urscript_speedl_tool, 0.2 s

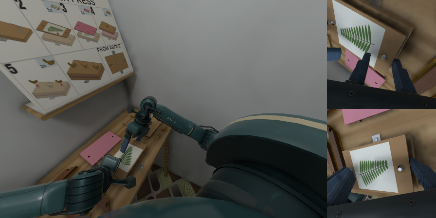R -147 435 300, -42 85 -31, 36 47 81, 101. L -196 447 193, -15 82 55, -35 47 -81, 40. Base. Camera 510, 0 61 79, 100 0 0

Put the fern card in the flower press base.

speedl(in_tool([-0.011, 0.026, 0.048, 0.02, -0.03, -0.02]), a=5) # right
rq_move(23) # right
speedl(in_tool([0.019, 0.023, 0.045, 0.00, 0.00, 0.00]), a=5) # left
rq_move(163) # left
set_base([0.000, 0.000, 0.00])
